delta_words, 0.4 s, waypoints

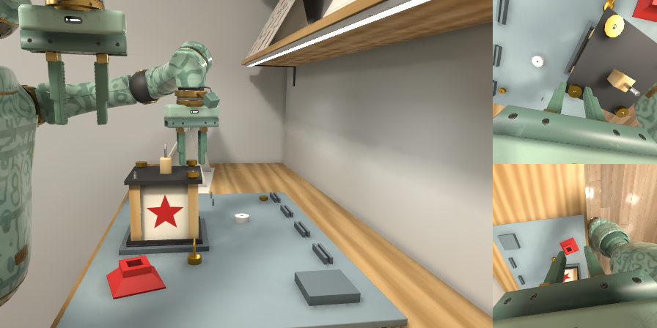R -201 31 478, 0 100 0, -96 0 -26, 35. L -119 150 852, 0 100 0, -92 1 -40, 33. Base. Camera 322, 0 18 98, 100 -2 0

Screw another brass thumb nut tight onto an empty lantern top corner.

R right 0 L right 0 ccw 14 close 33 B500500500
